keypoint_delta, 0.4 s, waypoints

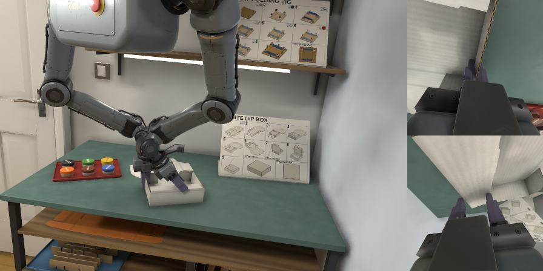R -39 531 1074, 60 77 23, -31 -5 95, 44. L -190 589 1156, 0 100 0, -96 0 -29, 6. Base. Camera 603, 2 30 96, 100 -8 0

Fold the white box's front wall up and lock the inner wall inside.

R501500499498500504501500496 L500500500505500501495500498 B500500500
